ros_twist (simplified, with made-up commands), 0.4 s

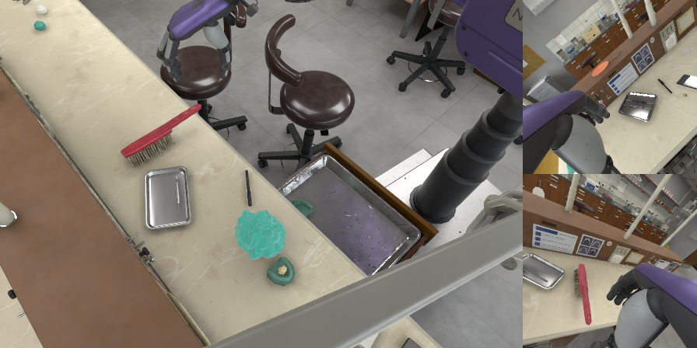R 801 -583 192, 3 8 -100, 88 -47 -1, 109, tips 26 15 218, 37 149 219, 7 152 219, -22 153 213, -49 161 189. L 673 738 216, 0 1 -100, -100 0 0, 168, tips 26 19 216, 37 -183 218, 7 -183 219, -22 -184 213, -49 -181 180. Camera 1129 217 945, -32 -44 -84, -83 55 2

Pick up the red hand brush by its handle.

right_twist: {linear: {x: 0.085, y: 0.016, z: -0.043}, angular: {x: 0.11, y: -0.08, z: -0.69}}
right_gripper: {position: 0.078}
right_thumb: {thumb_x: 0.000, thumb_y: 0.028, thumb_z: 0.000}
right_index: {index_x: 0.000, index_y: -0.038, index_z: 0.000}
right_middle: {middle_x: 0.000, middle_y: -0.038, middle_z: 0.000}
right_ring: {ring_x: 0.000, ring_y: -0.038, ring_z: 0.000}
right_little: {little_x: 0.001, little_y: -0.034, little_z: 0.004}
left_twist: {linear: {x: 0.000, y: 0.000, z: 0.000}, angular: {x: 0.00, y: 0.00, z: 0.00}}
left_gripper: {position: 0.168}
left_thumb: {thumb_x: 0.000, thumb_y: 0.000, thumb_z: 0.000}
left_index: {index_x: 0.000, index_y: 0.000, index_z: 0.000}
left_middle: {middle_x: 0.000, middle_y: 0.000, middle_z: 0.000}
left_ring: {ring_x: 0.000, ring_y: 0.000, ring_z: 0.000}
left_little: {little_x: 0.000, little_y: 0.000, little_z: 0.000}
